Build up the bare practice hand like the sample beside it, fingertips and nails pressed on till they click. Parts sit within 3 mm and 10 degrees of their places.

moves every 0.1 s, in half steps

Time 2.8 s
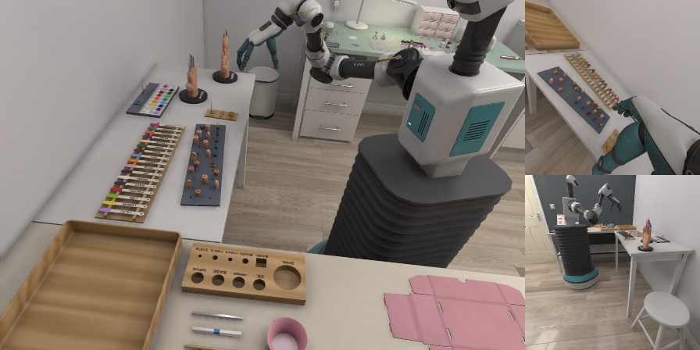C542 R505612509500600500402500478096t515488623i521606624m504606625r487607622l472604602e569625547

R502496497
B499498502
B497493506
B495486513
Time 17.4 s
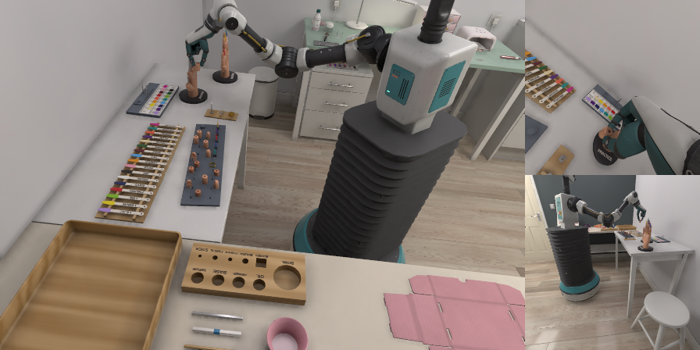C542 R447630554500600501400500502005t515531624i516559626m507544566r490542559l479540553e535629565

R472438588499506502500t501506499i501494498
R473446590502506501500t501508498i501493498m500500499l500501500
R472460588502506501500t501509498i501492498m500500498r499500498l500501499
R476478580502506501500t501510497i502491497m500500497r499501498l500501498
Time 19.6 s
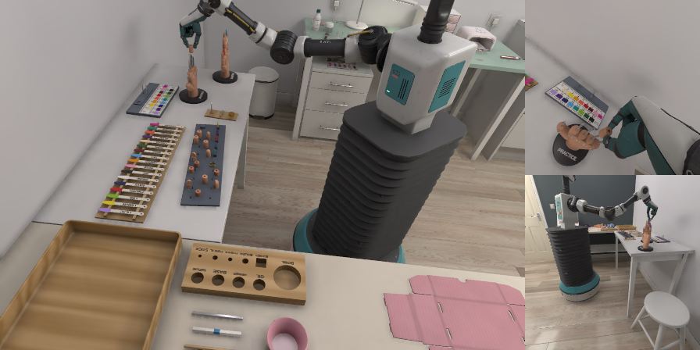C542 R437627583500600501400500508005t515532624i516559626m507544566r490542559l479541553e531617567

hold
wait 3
R504498501
R503502502499500502500
R503506502
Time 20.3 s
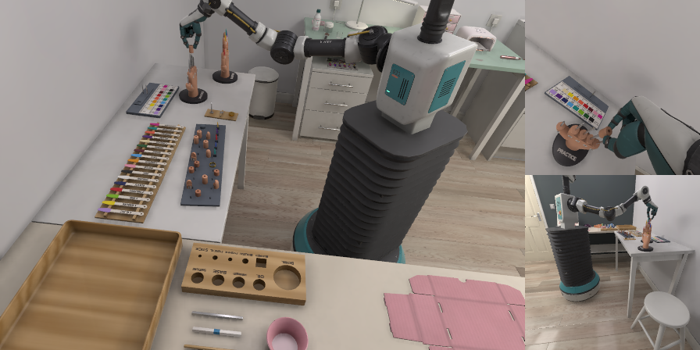C542 R437628583500600500400500508005t515532624i516559626m507544566r490542559l479541553e531617568

R504508501499500502500
R506510499
R506508499
R504508498
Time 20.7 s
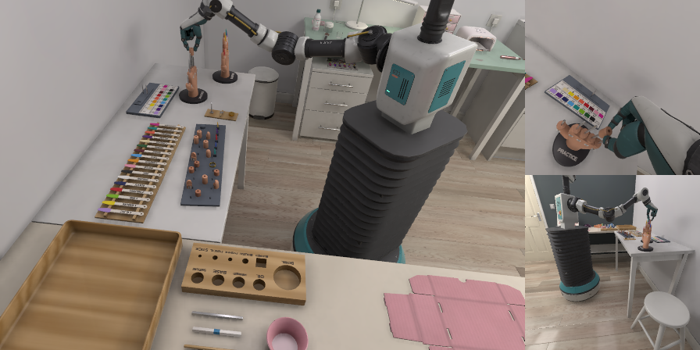C542 R437631583499600500400499508005t515532624i516559626m507544566r490542559l479541553e533618569

R504506498
hold
hold
hold
R503510500
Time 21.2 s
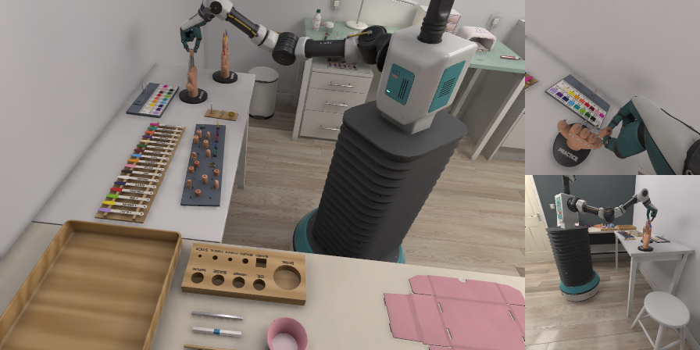C542 R437632583499600500400499508005t515532624i516559626m507544566r490542559l479541553e533619570

R503524500
R504538501
R506540499
R506536499
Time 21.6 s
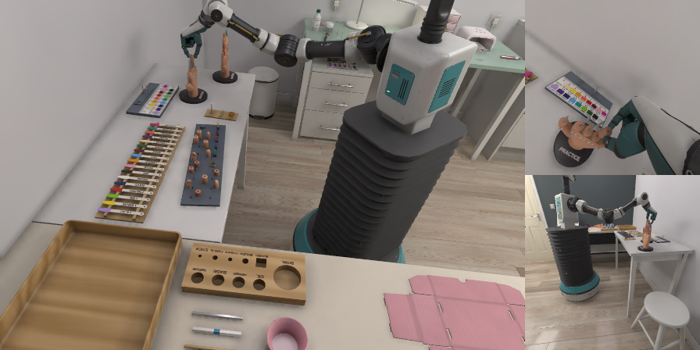C542 R437639583499600500400499508005t515532624i516559626m507544566r490542559l479541553e536622572

R504526498t500503499i500496499l500500501
R504514498t500501500i500499500l500500501
R504506498t500499500i500501500l500500499
Rt500497500i500503500l500500499
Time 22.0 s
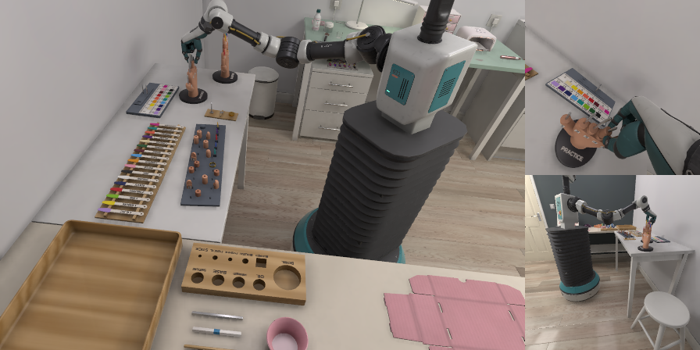C542 R437644583499600500400499508006t515531624i516560626m507544566r490542559l478541554e537624574

Rt500495500i499505500
Rt500495500i499507500m500499503r500500502l500500502
Rt500498500m500498504r500500503l500500503
Rm500500502r500500502l501499502
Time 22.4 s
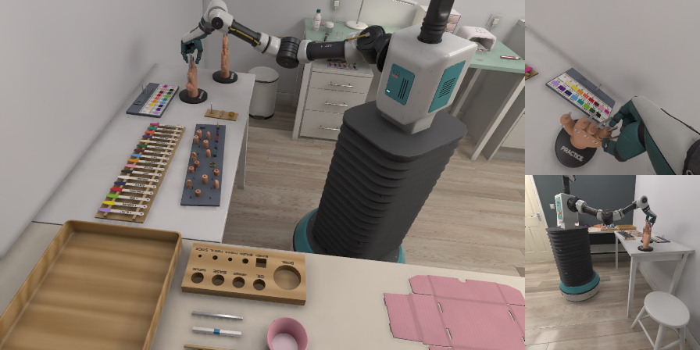C542 R437644583499600500400499508013t515526624i515566626m507543569r490542561l478541555e537624574

Rt500499500i500503500m500501501r500499501
Rt500490502i500513502m500501501r500499501
Rt500476502i500526501m499500502l500499501
Rt500467499i500532498m499499503r500500502l500500502
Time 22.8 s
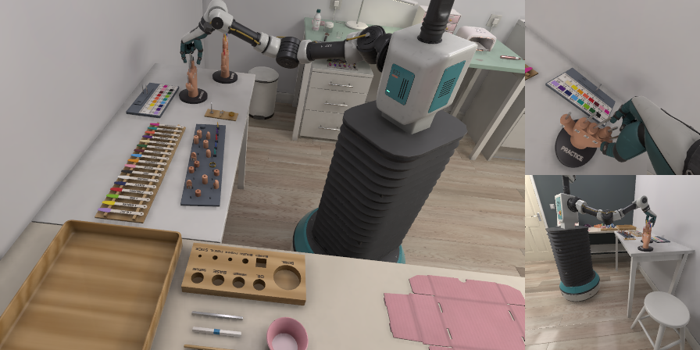C542 R437644583499600500400499508031t515516626i515581628m507544570r490541562l479539556e537624574

Rt500472497i500525496m500500504r500500502l500500503
Ri501513497r500500502
Rr500500502
Rl500500501
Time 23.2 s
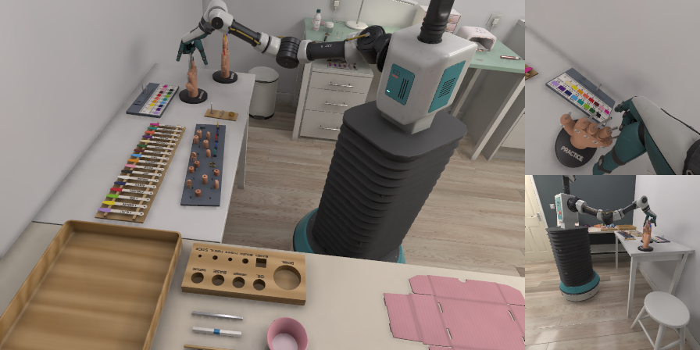C542 R437644583499600500400499508071t515489623i515605624m507543574r490541565l478539558e537624574

Rt501502500i500499500
R503486500t500515501i499489502
R503468500t500515500i499488502
R506452495t500513496i500485496
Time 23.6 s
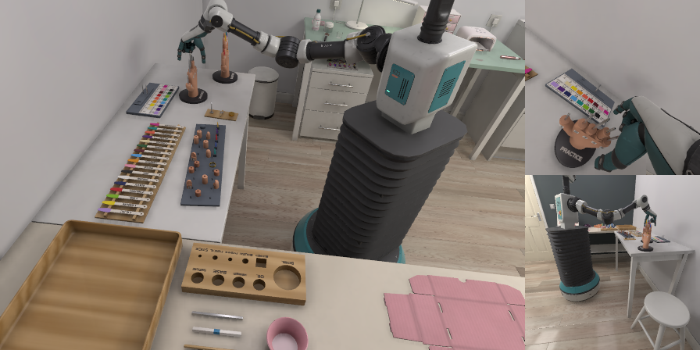C542 R437641583499600500400499508054t515501624i515596626m507543574r490541565l478539559e536623573

R509444489500498500500t500511489i500489492
R513450467500496500500t501511484i501488484
R519464439500492500500t501510487i501490486
R526482414500490500500t501512492i501490491
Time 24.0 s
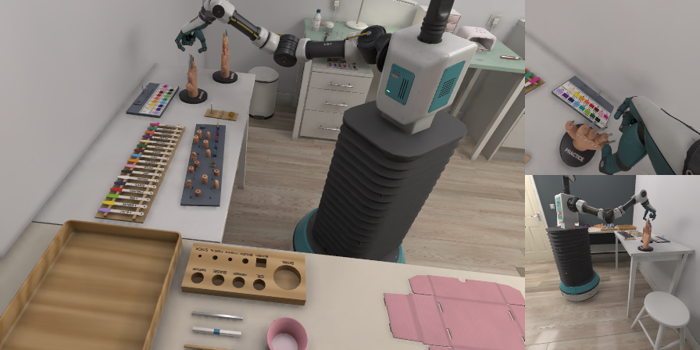C542 R439632577499600500400499505031t516515609i516578611m507544574r490541565l478539559e535622571

R531494402500488500500t500505499i499502501
R533504396498486499500t500504499i500497499m500500499
R531510395498484499500i501495499m499500500
R530514394498484499500
